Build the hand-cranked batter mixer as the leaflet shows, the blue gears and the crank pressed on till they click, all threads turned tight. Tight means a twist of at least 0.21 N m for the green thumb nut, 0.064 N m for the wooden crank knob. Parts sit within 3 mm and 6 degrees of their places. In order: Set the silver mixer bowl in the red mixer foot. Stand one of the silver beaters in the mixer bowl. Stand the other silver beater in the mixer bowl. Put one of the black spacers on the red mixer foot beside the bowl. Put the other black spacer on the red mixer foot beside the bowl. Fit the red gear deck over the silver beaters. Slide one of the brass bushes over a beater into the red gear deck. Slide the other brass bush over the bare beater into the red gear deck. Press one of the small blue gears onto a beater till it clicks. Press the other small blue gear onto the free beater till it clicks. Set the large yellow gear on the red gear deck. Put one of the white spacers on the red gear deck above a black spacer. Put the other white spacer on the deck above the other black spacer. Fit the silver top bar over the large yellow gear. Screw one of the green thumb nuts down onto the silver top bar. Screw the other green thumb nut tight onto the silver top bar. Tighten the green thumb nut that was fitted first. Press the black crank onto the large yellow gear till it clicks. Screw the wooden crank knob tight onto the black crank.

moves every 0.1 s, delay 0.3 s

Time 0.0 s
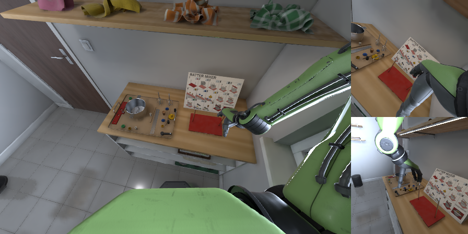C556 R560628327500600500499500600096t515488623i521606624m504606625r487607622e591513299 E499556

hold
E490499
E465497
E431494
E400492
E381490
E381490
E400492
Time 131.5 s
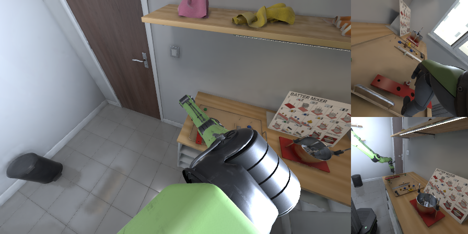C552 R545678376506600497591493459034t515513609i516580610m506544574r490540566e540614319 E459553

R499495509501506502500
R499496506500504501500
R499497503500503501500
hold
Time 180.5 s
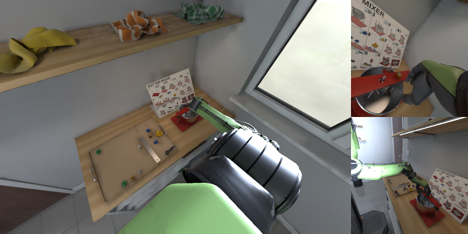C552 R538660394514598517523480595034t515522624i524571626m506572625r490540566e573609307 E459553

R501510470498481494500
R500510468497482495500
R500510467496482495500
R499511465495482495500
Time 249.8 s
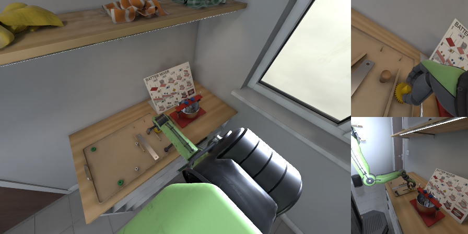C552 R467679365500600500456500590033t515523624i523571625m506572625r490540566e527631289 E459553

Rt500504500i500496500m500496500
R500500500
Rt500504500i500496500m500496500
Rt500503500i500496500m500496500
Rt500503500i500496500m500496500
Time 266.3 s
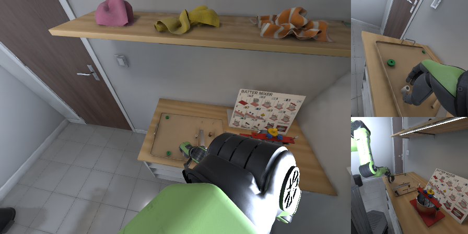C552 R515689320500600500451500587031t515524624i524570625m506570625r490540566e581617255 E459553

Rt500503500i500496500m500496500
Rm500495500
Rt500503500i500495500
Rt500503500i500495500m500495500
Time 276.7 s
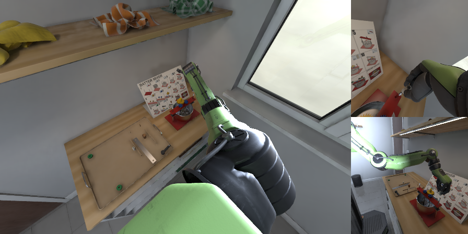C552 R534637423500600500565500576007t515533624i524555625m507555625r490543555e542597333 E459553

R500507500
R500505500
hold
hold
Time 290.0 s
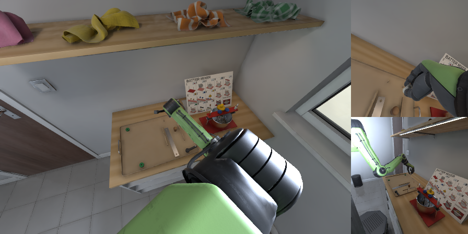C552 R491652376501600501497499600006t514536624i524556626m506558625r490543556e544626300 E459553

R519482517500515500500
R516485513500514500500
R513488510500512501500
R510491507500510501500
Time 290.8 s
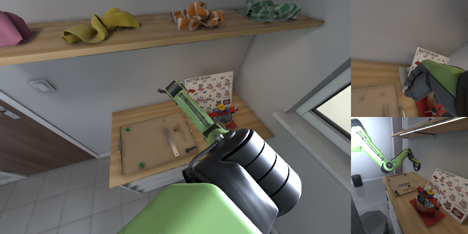C552 R505639388499600500537500593006t514536624i524556626m506558625r490543556e545616315 E459553

hold
hold
B500500499
B500500491
B500500475
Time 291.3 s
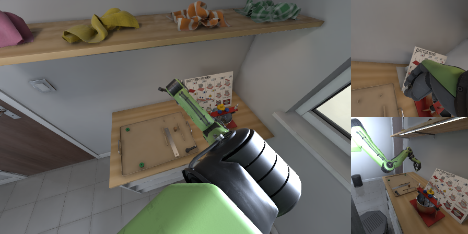C552 R506638389499600500540500592006t514536624i524556626m506558625r490543556e545616316 E459553

R501500499 B500500456
R502500499500501500500 B500500441
B500500433
B500500430
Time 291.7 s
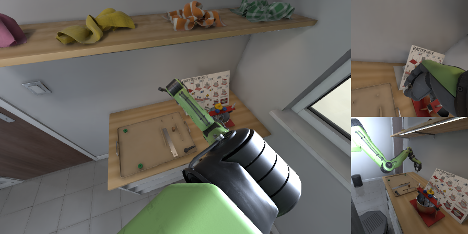C552 R506638389500600500540500592006t514536624i524556626m506558625r490543556e544615316 E459553

B500500434
B500500443
B500500458
B500500476
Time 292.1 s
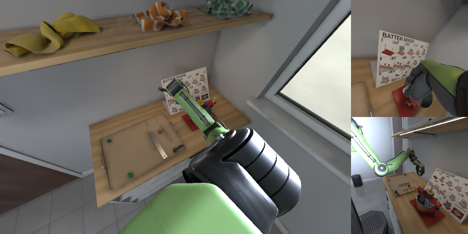C552 R506638389499600500541500591006t514536624i524556626m506558625r490543556e542615316 E459553

Ri498490496
R498499500
hold
R499500500
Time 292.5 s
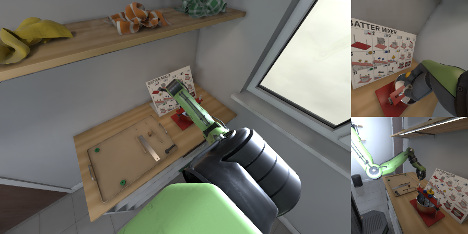C552 R506638389499600500541500591006t514536624i524556626m506558625r490543556e544616316 E459553

hold
hold
hold
R501503500499502500500
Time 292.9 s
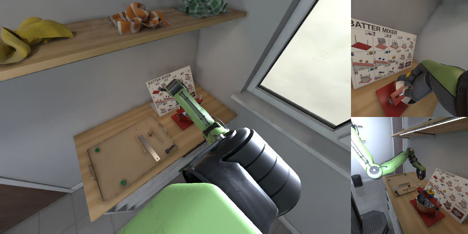C552 R506638389499600500541500591006t514536624i524555626m506557625r490543556e545616316 E459553

R502506500498503500500
R502507500
R501507500499500500500
hold
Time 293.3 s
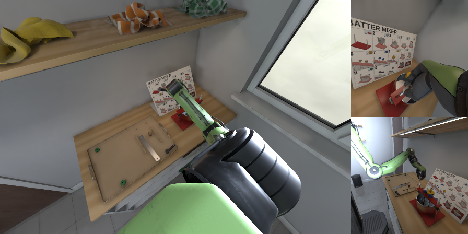C552 R506639389499600499542501591006t514536624i524555626m506557625r490543556e545616316 E459553

R500502500
hold
hold
R500504499501498500500
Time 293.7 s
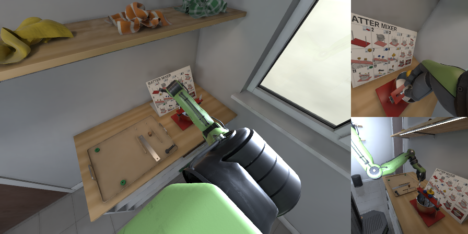C552 R506641389499600498542502591006t514536624i524555626m506557625r490543556e544616315 E459553

R500508499501497500500
R500509500
R500507500500498500500
R500504500
hold
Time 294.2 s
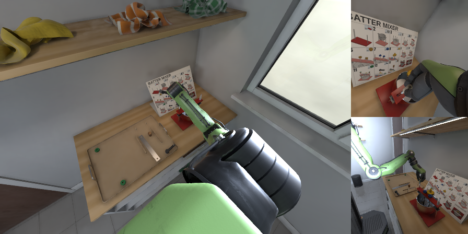C552 R506643389499600499540501592006t514536624i524555626m506557625r490543556e545616314 E459553

hold
R500507499501497500500
R499514499502494500500
R499519498502492499500
R499519498502492499500
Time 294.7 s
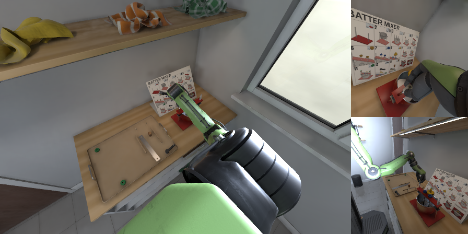C552 R506644389500600499539501592006t514535624i524555626m506557625r490543556e546617314 E459553

R500519498502493499500
R499516499502494500500
R499512499501495500500
R499508499501496500500
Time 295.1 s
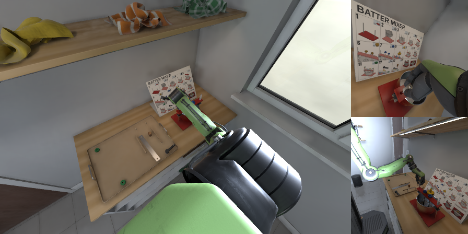C552 R506651389500600501530499595006t514536624i524555626m506558625r490543556e548619310 E459553

R499504499
hold
hold
Rt502511497i498492497m500494498
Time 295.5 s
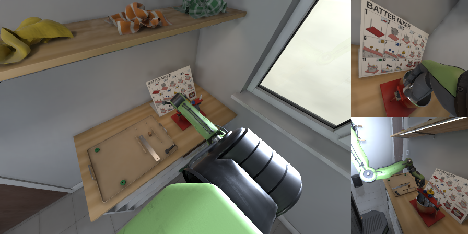C552 R506656388500600503523497597005t514536624i524555626m506558625r490543556e550620307 E459553

Rt501504499i499497499m500498499
Rt500499500i500501500m500501500
Rt500498500i500502500m500502500
Rt500497500i500503500m500503500
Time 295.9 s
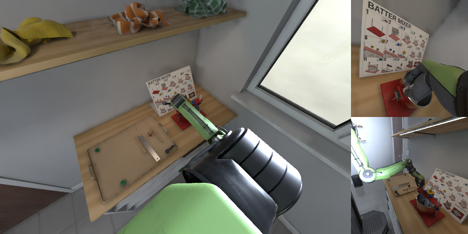C552 R506657388500600504522496597006t514536624i524555626m506558625r490543556e550620307 E459553

Rt501496500i500504500m500504500
R500500500t501491500i500513499m500510499r500499504
Ri500511500m500508500r500499505
Rr500499505
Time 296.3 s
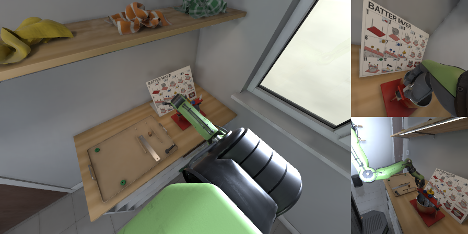C552 R506657388500600504522497597012t513533624i524558626m506561625r490543556e550620307 E459553

Rt501498500i500502500m501501500r500499506
R500495500500501500500r500499505
R500486500500503500500r500499504
R500479500500504500500
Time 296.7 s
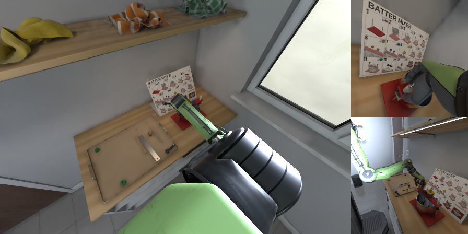C552 R506657388500600504522497597029t514525624i524570626m506570625r490541561e550620307 E459553

R500479500500504500500
R500481500500504500500
R500485500500503500500
R500490500500502500500
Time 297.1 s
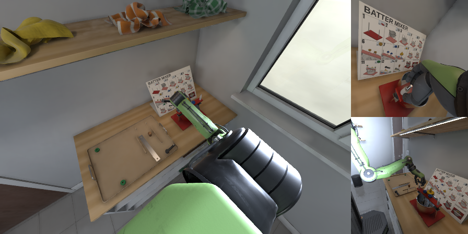C552 R506651388500600504526496596030t515525624i524569625m507570625r490540566e550619309 E459553

R500495500
hold
hold
hold
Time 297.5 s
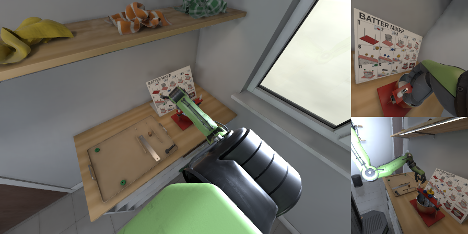C552 R506646388501600504530496595030t515525624i524569625m507570625r490540566e549618311 E459553

hold
hold
R500501500
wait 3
Rt500499501i500502501m500499500
Rt500491502i499511502m499492496
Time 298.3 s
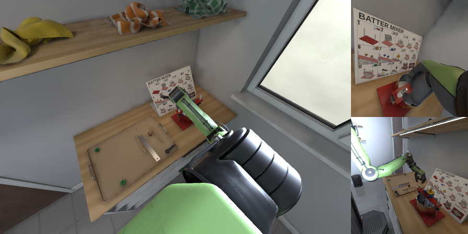C552 R506646388501600504530496595030t515525624i524569625m507570625r490540566e549618311 E459553

Rt500479502i496523502m498481479
Rt500470499i493530498m499475460
Rt500472497i493524496m501484458
Rm501496475
Rm501499491
Rm500500496
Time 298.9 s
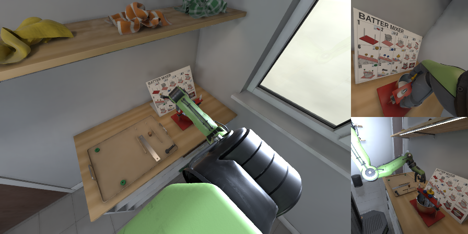C552 R506646388501600504530496595050t515505626i520592627m505549603r490540566e549618311 E459553

Ri499501500
Rm500500497
hold
R502496502502499500500t500508502i500488502
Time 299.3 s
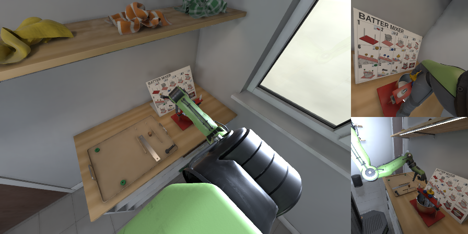C552 R506646388501600504530496595071t515488623i516605624m506544577r490540566e549618311 E459553

R506489505506497499500t500512502
R511483507510494498500t500512501i500488501
R514481508512492497500t500510498i500489491
R514482506513489497500t500509493i500489488
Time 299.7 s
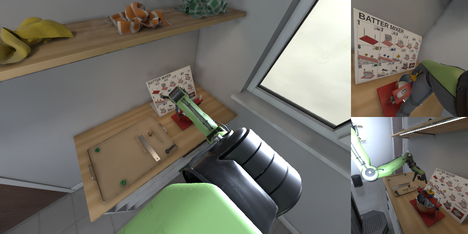C552 R507645389501600505529495595069t515489623i515603625m506544574r490540566e550618311 E459553

R511483504513487497500t500511487i501489483
R508486501512486497500t501511484i501492489
R505488500511485497500t501508489i501496494
R502490498510484496500t500505494i500498499
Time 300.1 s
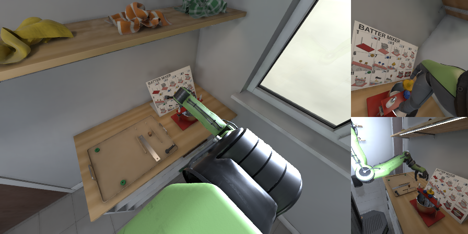C552 R512638392503598520519479596044t515505623i515584618m506544574r490540566e560614311 E459553

R500491496509484496500t499502499i500498499
R497492494507483497500t500507498i501493498m500500498r500500498
R495492492506483497500t500501499i500499500m500500501r500500501
R493493490505482496500m500500501r500500501
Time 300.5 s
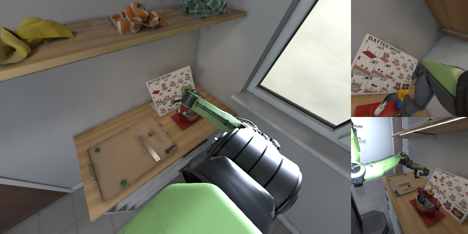C552 R514633393502593536497464593028t516516608i516577607m506544574r490540566e574606309 E459553

R492494489504482496500m500500501r500500501
R491495488503482496500
R490495488503482496500i500501500
R489495486502481496500
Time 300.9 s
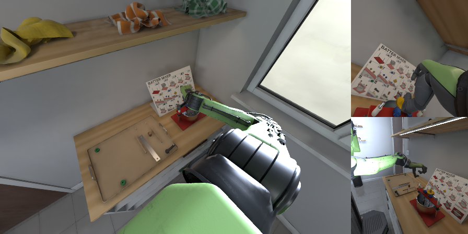C552 R512629391496589545473456586024t516519606i516574607m506543574r490540566e585595309 E459553

R489495485501481495500
R488496484500482495500
R487496484500482495500
R487497483499482495500
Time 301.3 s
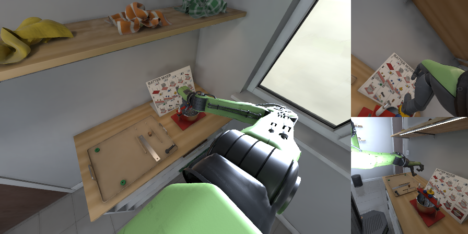C552 R508627386490588547450454573026t516518606i516575607m506544574r490540566e591582312 E459553

R487497482499482494500
R486497481498482494500
R486497480498482494500
R486498479497482494500
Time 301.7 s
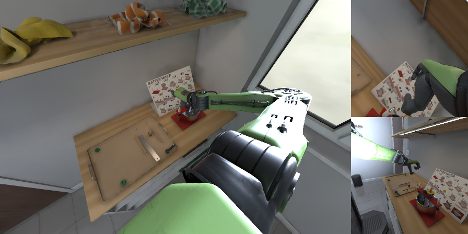C552 R503625379484588544429459558026t516518606i516575607m506544574r490540566e592568318 E459553

R486499478497482494500
R487499477497482494500
R488499477497483494500
R489499476496483494500
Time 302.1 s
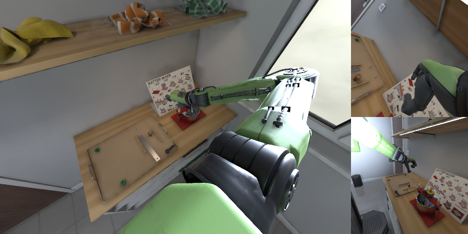C552 R497625371482591537414467538026t516518606i516575607m506544574r490540566e589554324 E459553

R489499475496483494500
R490499474495482493500
R491499473495482493500
R493500473495483493500
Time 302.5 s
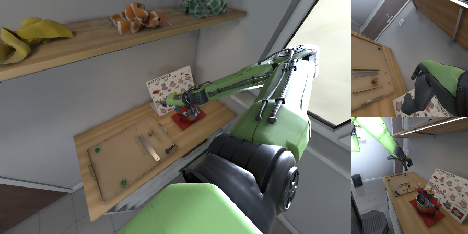C552 R492624361481594529404476517026t516518606i516575607m506544574r490540566e582542330 E459553

R494499472495483494500
R496499472494484493500
R498499473494484493500
R499500475494485493500
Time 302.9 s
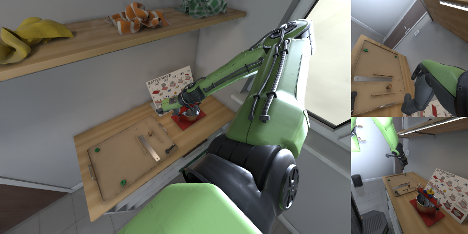C552 R489624350485597518401486494026t516518606i516575607m506544574r490540566e572531335 E459553

R500500478495487494500
R501499481495489495500
R502499484496490495500
R503500487497492496500
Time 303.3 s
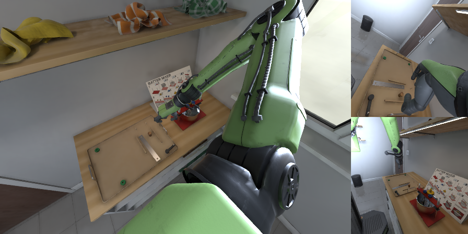C552 R488624338491599508404494473026t516518606i516575607m506544574r490540566e561522338 E459553

R502500490497494497500
R501500494498496498500
hold
R500500499
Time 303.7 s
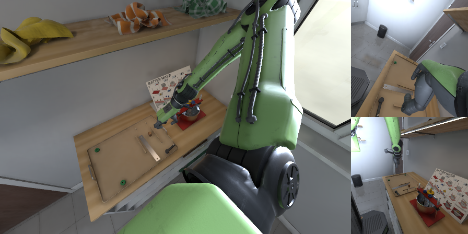C552 R489624331498600502409499460026t516518606i516575607m506544574r490540566e553518339 E459553

hold
hold
hold
B500500501
B500500510
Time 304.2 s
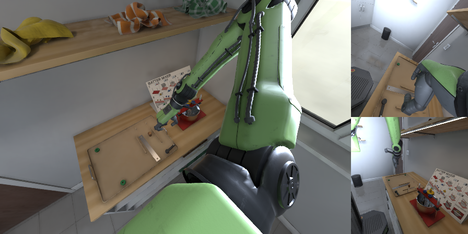C552 R489624329500600500410500456026t516518606i516575607m506544574r490540566e551517339 E459553

B500500527
B500500547
B500500560
B500500565
B500500560
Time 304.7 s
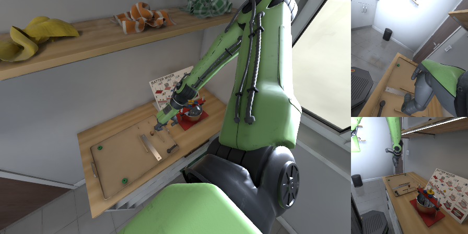C552 R489624329499600500410499456026t516518606i516575607m506544574r490540566e553517338 E459553

B500500549
B500500532
hold
R501500500
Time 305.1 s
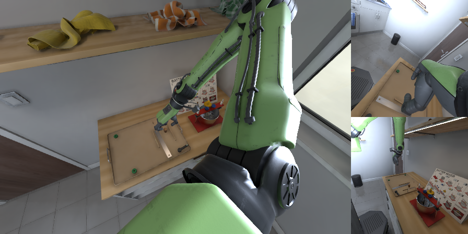C552 R490624329500600500410500456026t516518606i516575607m506544574r490540566e554517338 E459553

hold
hold
hold
hold
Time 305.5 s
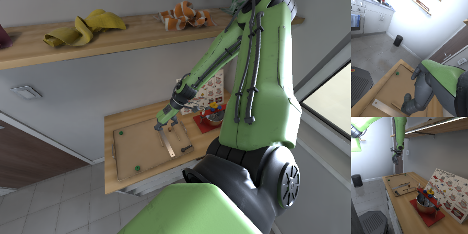C552 R489624329500600500410500456026t516518606i516575607m506544574r490540566e551517339 E459553

hold
R500503500
R500507500e500507500
R500512500e500512500
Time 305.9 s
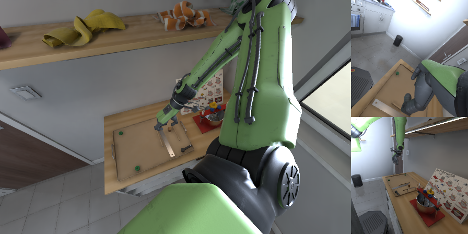C552 R490624329500600500410500456026t516518606i516575607m506544574r490540566e552517339 E459553

R499516500e500516500
R499521500e500521500
R499525500e500524500
R500528500e501527501
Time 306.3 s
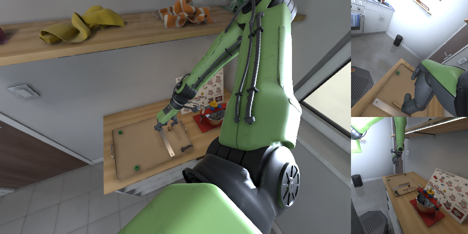C552 R490624330500600500410500456026t516518606i516575607m506544574r490540566e552516339 E459553

R500529500e501527501
R499528500e501526501
R498527500e500525500
R498525499e500524500
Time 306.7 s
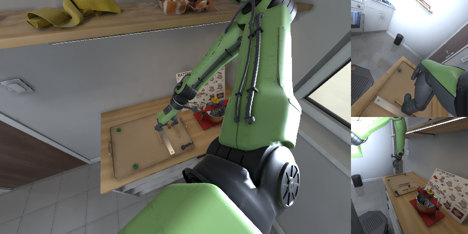C552 R490625330500600500410500456026t516518606i516575607m506544574r490540566e552516339 E459553

R497524499e500523500
R497524500e500523500
R498525500e500523500
R498525500e500524500
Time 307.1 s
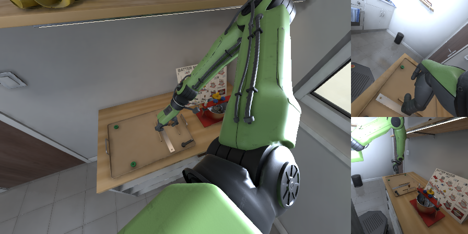C552 R490625329500600500410500457026t516518606i516575607m506544574r490540566e552517339 E459553

R498527500e500525500
R498526500e500525500
R498525500e500524500
R497524500e500523500
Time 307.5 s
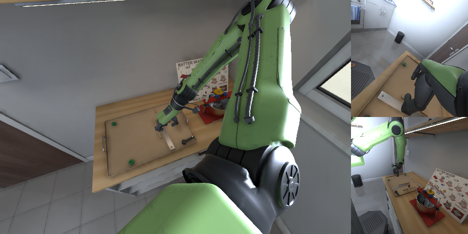C552 R490625329500600500410500457026t516518606i516575607m506544574r490540566e552516339 E459553

R497526500e500524500
R498525500e500524500
R498525500e500524500
R498525500e500524500
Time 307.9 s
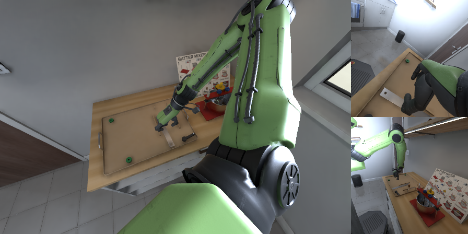C552 R490625329500600500410500457026t516518606i516575607m506544574r490540566e552516339 E459553

R498526500e500524500
R498526500e500524500
R498525500e500524500
R498522500e500522500
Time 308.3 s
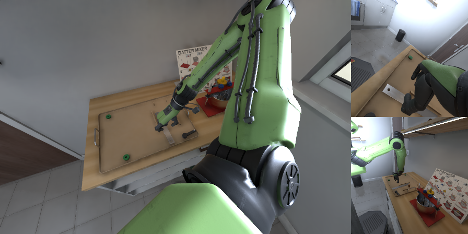C552 R490625329500600500410500457026t516518606i516575607m506544574r490540566e552516339 E459553

R498518500e499520499
R498514500e499515499
R499509500e499509500
hold
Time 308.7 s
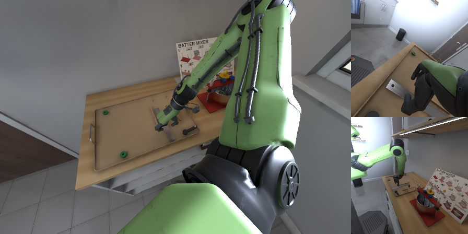C552 R490625329500600500410500456026t516518606i516575607m506544574r490540566e552516339 E459553

hold
hold
R502503500
R503506500
hold
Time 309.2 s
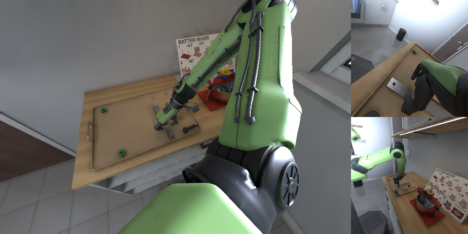C552 R489624329500600500410500456026t516518606i516575607m506544574r490540566e551517339 E459553

hold
R500500499500500499500
hold
hold
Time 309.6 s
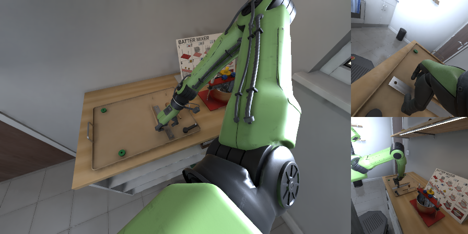C552 R490625329500600500410499456026t516518606i516575607m506544574r490540566e552518339 E459553

R500501500
R500505500e501506500
R500512500e501513500
R500518500e501518500
